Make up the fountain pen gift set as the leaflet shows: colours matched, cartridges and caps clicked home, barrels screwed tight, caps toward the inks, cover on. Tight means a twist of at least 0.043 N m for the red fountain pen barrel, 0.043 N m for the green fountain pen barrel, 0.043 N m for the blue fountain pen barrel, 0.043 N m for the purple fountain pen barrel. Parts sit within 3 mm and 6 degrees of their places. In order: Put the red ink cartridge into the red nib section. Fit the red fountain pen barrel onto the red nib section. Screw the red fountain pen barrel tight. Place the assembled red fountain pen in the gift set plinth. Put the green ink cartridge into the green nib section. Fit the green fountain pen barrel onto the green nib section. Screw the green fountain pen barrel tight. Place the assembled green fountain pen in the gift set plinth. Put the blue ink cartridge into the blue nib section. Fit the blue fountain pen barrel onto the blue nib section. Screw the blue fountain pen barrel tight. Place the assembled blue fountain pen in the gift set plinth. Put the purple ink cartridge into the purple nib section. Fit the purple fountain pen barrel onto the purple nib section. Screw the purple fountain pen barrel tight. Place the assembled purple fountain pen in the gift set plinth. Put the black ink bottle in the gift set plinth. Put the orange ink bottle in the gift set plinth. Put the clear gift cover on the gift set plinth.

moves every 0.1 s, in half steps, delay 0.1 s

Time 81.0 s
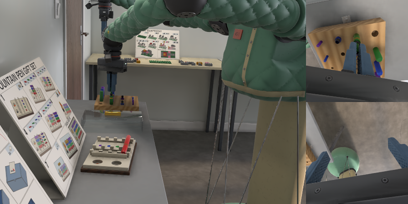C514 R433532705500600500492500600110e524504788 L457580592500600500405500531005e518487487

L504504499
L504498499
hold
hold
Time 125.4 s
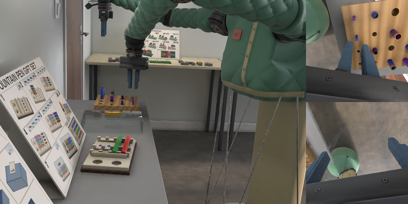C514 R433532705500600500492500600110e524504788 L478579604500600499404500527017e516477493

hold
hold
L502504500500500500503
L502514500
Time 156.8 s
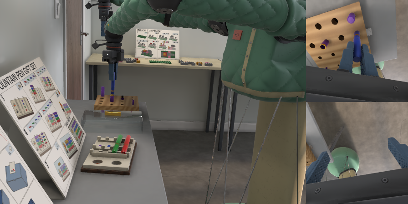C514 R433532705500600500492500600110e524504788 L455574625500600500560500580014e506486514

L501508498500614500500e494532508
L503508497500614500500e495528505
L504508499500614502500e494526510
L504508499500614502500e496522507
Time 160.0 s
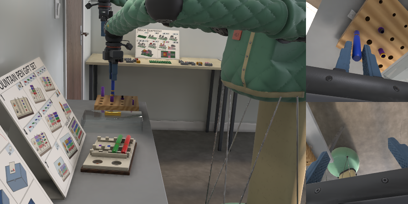C514 R433532705500600500492500600110e524504788 L455574625500600500564500423021e506491512

L502496500498390500500e495496515
L504498499498388500500
L502496500500390500500e495494515
L502498500500388500500
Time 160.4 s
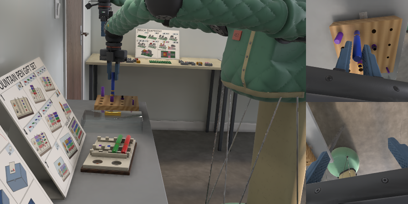C514 R433532705500600500492500600110e524505788 L455574625500600500599500485021e506489513

L502498500500390500500
L504498499500388500500e495494515
L503496497500390500500
L502496500500388502500
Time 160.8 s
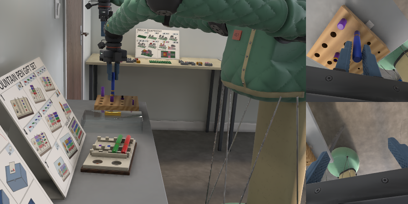C514 R433532705500600500492500600110e524504788 L455574625500600500571500571021e506485514

L502498500500388500500e495496515
L501496498500390500500
L503496497500388500500e496488517
L504498499500388500500
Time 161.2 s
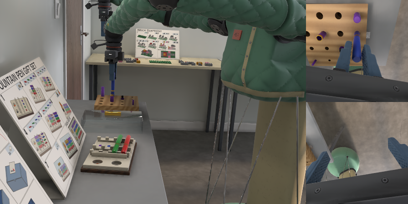C514 R433532705500600500492500600110e524504788 L455574625500600500494500600021e506481515

L502498500500390500500e495490522
L502498500500390500500
L504496499500390500500
L504498499500388500500e496488519
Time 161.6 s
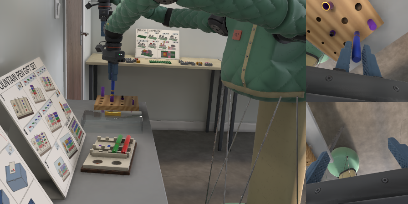C514 R433532705500600500492500600110e524505788 L455574625500600500429500571021e506478516

L504496499500390502500
L502496500500404502500e497486521
L502498500500420500500
L501496498500450500500
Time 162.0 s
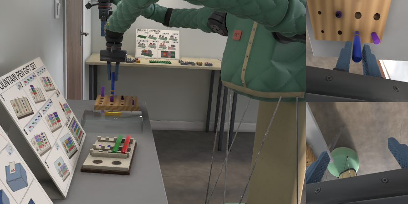C514 R433532705500600500492500600110e524505788 L455574625500600500400500495021e507472519

L503496497500482500500
hold
hold
L502496500500500500479
hold
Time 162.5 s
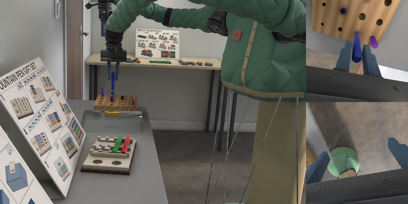C514 R433532705500600500492500600110e524505788 L455574625500600500401500487021e507471519

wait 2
L502498500
L502500500
L504504499
L504510499500512502500
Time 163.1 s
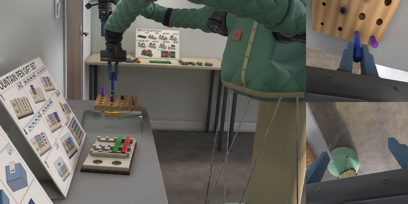C514 R433532705500600500492500600110e524505788 L455574625500600500401500487014e507472519

L504514499500530500500
L502516500500558500500e491532506
L501516498500584500500e491536504
L503516497500600500500e492540500
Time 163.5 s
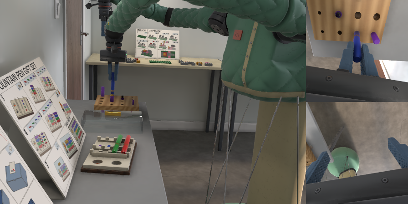C514 R433532705500600500492500600110e524504788 L455574625500600500403500526014e506474518

L504516499500604500500e492542500
L504516499500604500500e493542498
L504516499500604500500e492542502
L504516499500606500500e494540499
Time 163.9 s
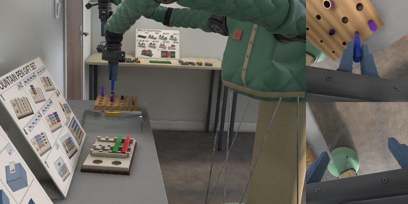C514 R433532705500600500492500600110e524504788 L455575625500600500449500586014e506479516

L504516499500604500500e493538504
L504516499500606500500e494536501
L503516497500602500500e493534506
L503516497500604500500e493534506
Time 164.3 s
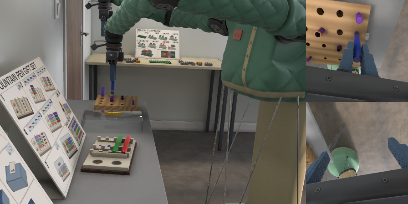C514 R433532705500600500492500600110e524504788 L455575625500600500514500599014e506482515

L506516499500604500500e495534503
L506516499500606500500e494532508
L504516499500602500500e495530505
L503516497500586500500
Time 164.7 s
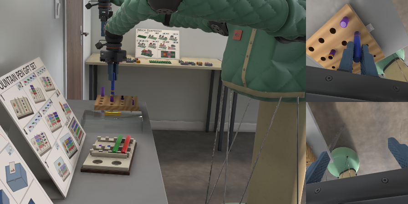C514 R433532705500600500492500600110e524504788 L455575625500600500578500562014e506485514

L503516497500564500500
L503516497498536500500
hold
hold
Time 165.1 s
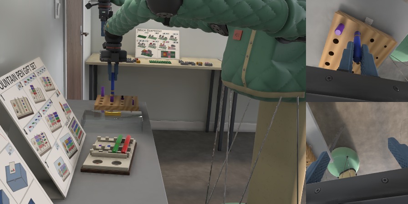C514 R433532705500600500492500600110e524504788 L455575625500600500596500527014e506488513

hold
L502498500500500500500
hold
hold
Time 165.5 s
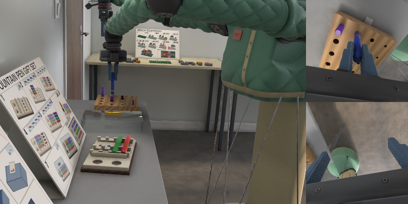C514 R433533705500600500492500600110e524505788 L454575625501600500596499527014e506488513

hold
L504496499500500500500
hold
hold
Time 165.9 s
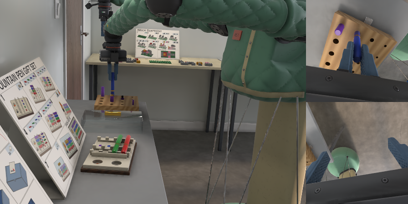C514 R433532705500600500492500600110e524505788 L454574625501600500596499527014e506488513

hold
hold
L504496499500500502514
hold
L502496500500500500500
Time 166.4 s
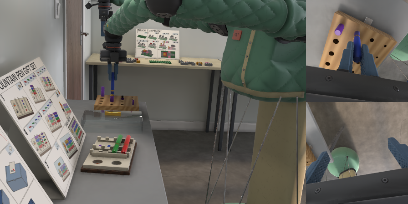C514 R433532705500600500492500600110e524505788 L455574625501600500596499527017e506487513

L502498500
hold
hold
L504502499504502501500
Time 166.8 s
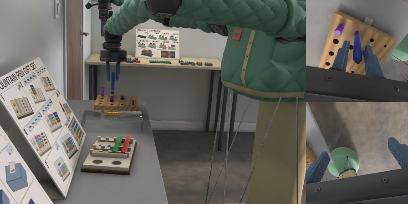C514 R433532705500600500492500600110e524505788 L454574625501600500596499527028e506488513

L503512497512506505500
L503518497522510507500
L504514499539516509500
L504510501552520510500e533594416
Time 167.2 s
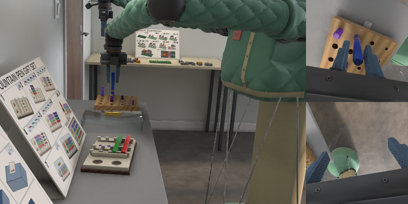C514 R433532705500600500492500600110e524505788 L455578625497598517598500520028e509496503

L502506501558522509500e542614416
L502506501559524506500
L503506503559522505500
L502508501550518502500
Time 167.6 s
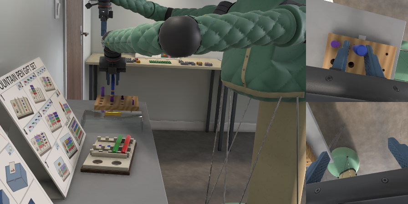C514 R433532705500600500492500600110e524505789 L455579626499582557600500502028e519522486

L502502501535514500500
L502498501520508499500e515556501
L502498501510504500500
hold
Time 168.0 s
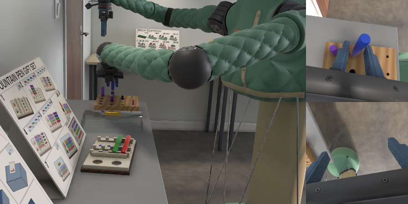C514 R433532705500600500492500600110e525505789 L455580626504571570600500495028e524535483

hold
hold
L504498499500500500472
hold
hold
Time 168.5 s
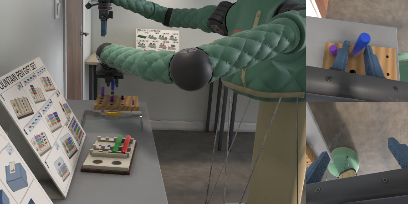C514 R433532705500600500492500600110e524505788 L455580626504571571600500495028e525535483

hold
hold
hold
L502492500
L502482500
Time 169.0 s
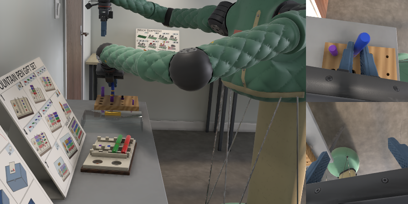C514 R433532705500600500492500600110e524505788 L455580626504571571600499495014e525535483

L504464499
L504442499e490472502
L502424493498500500500e488456501
L504416481494500501500e489442496
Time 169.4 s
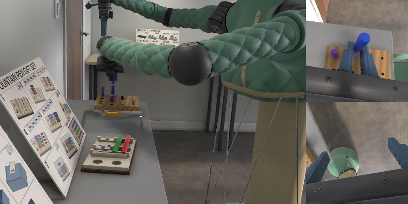C514 R433532705500600500492500600110e524505788 L455569626504571570600500495014e523528482

L506432457484500502500e497436486
L510462422469500501500e505426476
L512492394459500501500e510420473
L514506377453500501500e514416472
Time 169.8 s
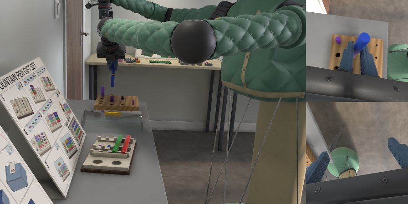C514 R433532705500600500492500600110e524505788 L456561611502584555600500496014e526511475

L515514371449500502500e514416480
L514516369447500502500e513420485
L514514367447500502500e515422486
L514514367447500502500e514430490
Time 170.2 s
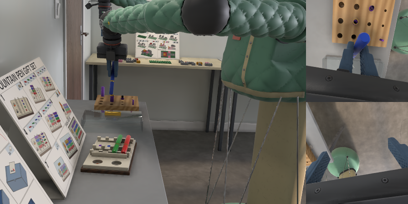C514 R433532705500600500492500600110e524505789 L459564586501597525600500496014e529497470

L515516371449502502500e511442495
L514516369447500502500e508446500
L514514369447500502500e507452502
L514514367447500502500e505456505
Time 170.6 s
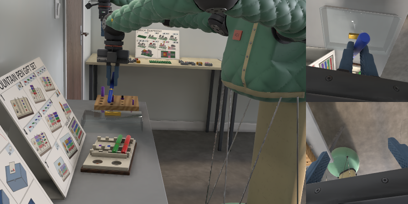C514 R433532705500600500492500600110e524505789 L461568558499599488600501496014e534483466

L514514367447500502500e502464508
L514514369449500502500e500466510
L515514371449500502500
L513516375451500501500
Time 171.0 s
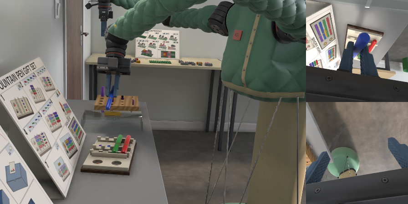C514 R433532705500600500492500600110e524505789 L463571530497588452600500496014e538473465

L514526386457500502500
L511540401469500501500e494512501
L510552420482500500500e495524497
L509560436e496538493
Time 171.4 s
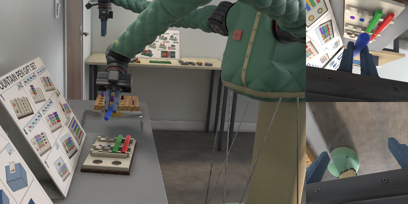C514 R433532705500600500492500600110e524505788 L465578507497572431600500496014e539471464

L508558449e501540487
L505538468e497532495
L506522482e496518499
hold
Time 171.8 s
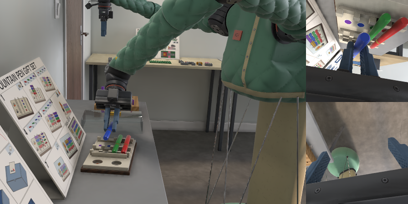C514 R433532705500600500492500600110e525505789 L466589498497571429600500496014e540477461

hold
hold
hold
hold
L501502498
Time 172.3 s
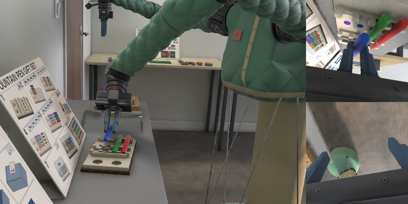C514 R433532705500600500492500600110e524505789 L467589497497571429600500496014e540477461

L501506498
L501512498
L501516498
L501522498
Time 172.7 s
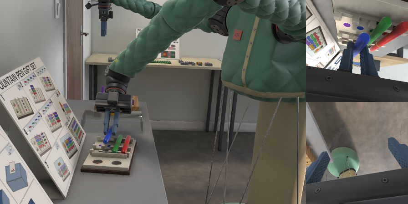C514 R433532705500600500492500600110e525505789 L466592497497571429600500496014e540479461

L501526498
L502522500e489532505
L504516499e494536499
L504510499e502536491
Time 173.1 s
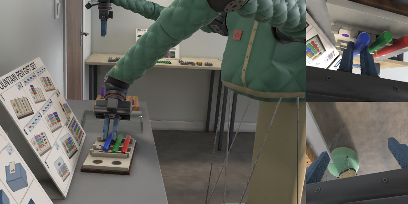C514 R433532705500600500492500600110e525505789 L466597497497571429600500496014e539485460

L502504500e501534494
Le498524499
hold
hold
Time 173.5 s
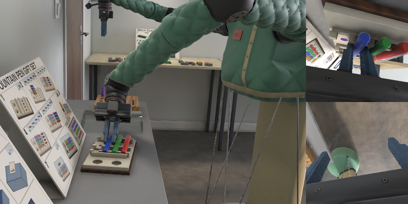C514 R433532705500600500492500600110e525505789 L466598497497571429600500496014e540488459

L502498500500502500510
L502498500500502500503
L504496499
L504490499
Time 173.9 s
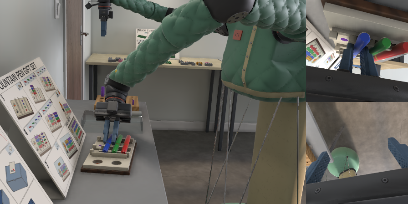C514 R433532705500600500492500600110e525505789 L466598497496571429600500495016e540488459

L501476498506500501500
L502462500518500500500
L504450499537498499500
L502440501559498498500
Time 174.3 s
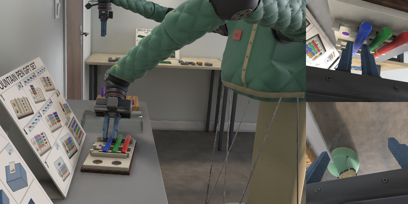C514 R433532705500600500492500600110e525505789 L466594497497575434600500495017e544486456

L504436507571494497500e589504434
L504438518572486499500e576514447
L505446540559468505500e546520468
L510464568536442506500e505518495
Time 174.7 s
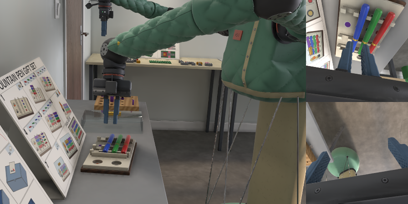C514 R434532705500600500492500600110e525505789 L467580500500598480600500503017e565486440

L511478590519424504500e473512515
L513486600509414502500e455508527
L518488601504410501500e450502532
L517490599502410501500e449500535
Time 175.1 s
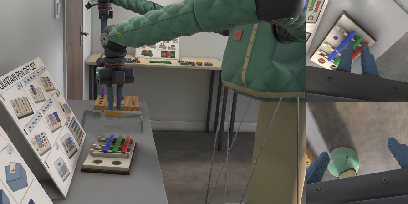C514 R433533705500600500492500600110e525505789 L469576519504600494582500558017e559487444

L517488599503410503500e447500537
L517490599503412503500e449502537
L516490601502410501500e446500542
L516490601500410502500e443500546
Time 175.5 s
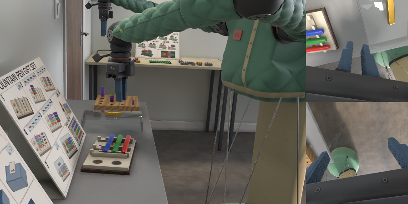C514 R433532705500600500492500600110e524505788 L472574541504600498528500596017e549485451

L515488599500410502500e446494548
L516488601501408504500
L516488601501408504500
L515488599499410502500e439494564
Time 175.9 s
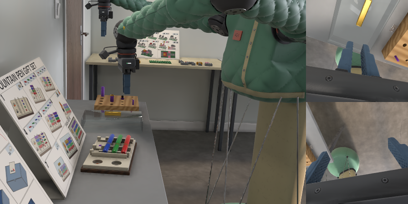C514 R433532705500600500492500600110e524505788 L475572563503600501462501592017e539483462

L516488601499408502500e439486570
L515492597499412502500e441490572
L516500593499418502500e444498569
L512516569500436502500e456510556
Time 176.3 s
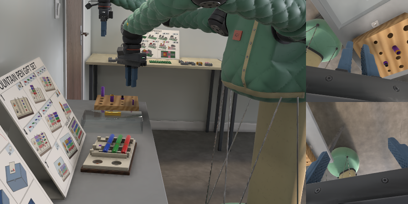C514 R433532705500600500492500600110e524505788 L478571585501600500412501548017e527479476

L508532543500458500500
L507534519500480500500
L503526503
L504514499
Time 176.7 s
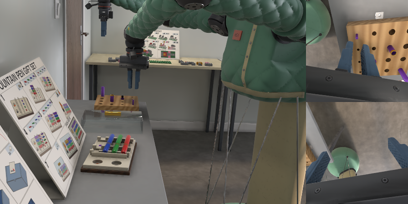C514 R433532705500600500492500600110e524505788 L479576593501600500403501524017e522482481

L504504499
hold
hold
L502504500500500500503
